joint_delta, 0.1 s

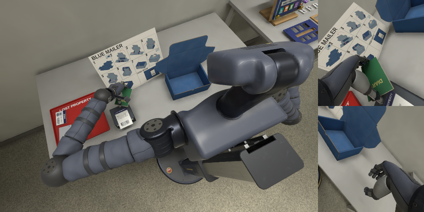R joints -35 37 62 137 80 -92 -18, 278 -420 167, 0 0 -100, 94 34 0, 38, tips 15 20 124, 21 73 125, 4 73 125, -12 74 122, -27 76 109. L joints 50 87 -67 127 72 -42 10, 423 298 116, 0 0 -100, -83 56 0, 96, tips 14 17 121, 21 -109 122, 4 -109 123, -12 -109 121, -28 -102 103. Torso joints 676. Base. Camera -13 254 880, 35 -15 -92, -41 -91 -1

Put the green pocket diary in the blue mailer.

R500500501500501500500501t501500500i500500499m500499500l500500500 L587431436535486452502500t500480505i499513504m501504501r501503501
